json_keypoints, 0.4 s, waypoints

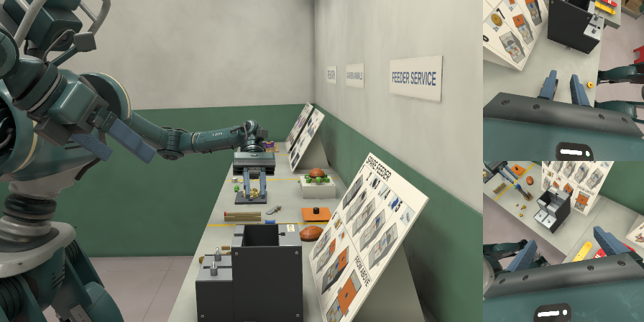R 343 -336 1161, 51 54 -67, 78 -63 8, 110. L 464 204 961, 11 -75 -65, -98 -19 5, 28. Base. Camera 606 -964 1263, -15 97 -18, 99 14 -4
{"right": {"points": [282.1, -401.0, 1241.9, 292.4, -295.6, 1155.7, 393.2, -377.0, 1166.4]}, "left": {"points": [451.0, 294.5, 1038.7, 440.6, 199.6, 962.1, 487.4, 208.5, 959.6]}, "base": [0.0, 0.0, 0.000]}

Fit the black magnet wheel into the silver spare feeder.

{"right": {"points": [282.1, -401.0, 1241.8, 292.4, -295.7, 1155.7, 393.3, -377.0, 1166.3]}, "left": {"points": [465.7, 319.6, 977.7, 448.5, 227.1, 899.5, 496.0, 230.7, 899.3]}, "base": [-0.1, 0.1, 0.000]}
